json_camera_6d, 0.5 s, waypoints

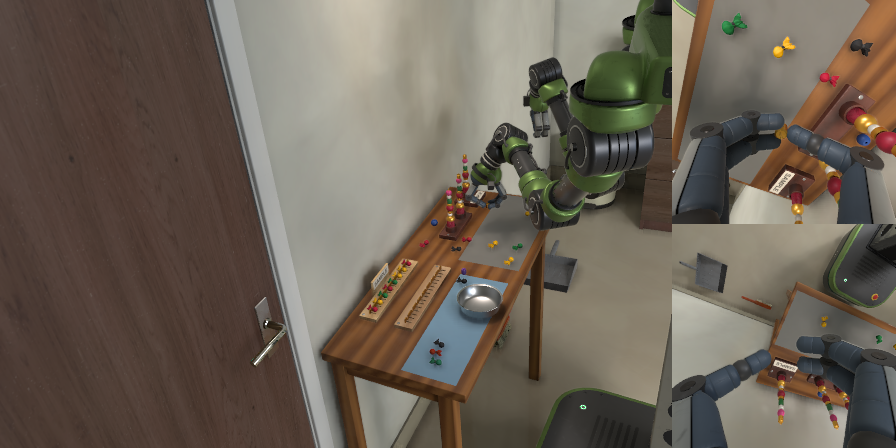R 648 -288 1961, 14 85 50, -4 51 -86, 25, tips 0 -21 129, 12 20 131, -12 20 130. L 467 -52 1888, 15 85 50, -98 7 17, 3, tips 0 11 129, 12 -8 131, -12 -10 131. Base. Camera 1880, -15 -85 -51
{"right": {"position": [0.648, -0.288, 1.961], "rotation": [0.989, -0.101, -0.110, -0.043, 0.514, -0.857], "gripper": 0.025, "thumb": [0.000, -0.021, 0.129], "index": [0.012, 0.020, 0.131], "middle": [-0.012, 0.020, 0.130]}, "left": {"position": [0.467, -0.052, 1.888], "rotation": [-0.106, 0.521, -0.847, -0.983, 0.073, 0.168], "gripper": 0.003, "thumb": [0.000, 0.011, 0.129], "index": [0.012, -0.008, 0.131], "middle": [-0.012, -0.010, 0.131]}, "base": [0.000, 0.000, 0.000]}

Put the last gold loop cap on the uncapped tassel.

{"right": {"position": [0.648, -0.288, 1.961], "rotation": [0.989, -0.111, -0.097, -0.026, 0.516, -0.856], "gripper": 0.024, "thumb": [0.000, -0.021, 0.130], "index": [0.012, 0.020, 0.131], "middle": [-0.012, 0.020, 0.130]}, "left": {"position": [0.403, -0.106, 1.869], "rotation": [-0.517, 0.499, -0.695, -0.844, -0.161, 0.512], "gripper": 0.001, "thumb": [0.000, 0.010, 0.128], "index": [0.012, -0.007, 0.130], "middle": [-0.012, -0.009, 0.130]}, "base": [0.000, 0.000, 0.001]}
